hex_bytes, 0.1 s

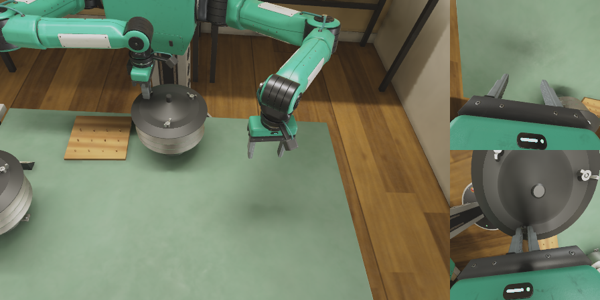R -189 744 796, 0 100 1, -6 1 -100, 12. L 161 702 548, 1 100 0, -99 1 -11, 70. Camera 945, 6 79 62, 100 -8 0

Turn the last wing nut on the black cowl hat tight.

800800800803808ACFFFF8008008008008008005C4
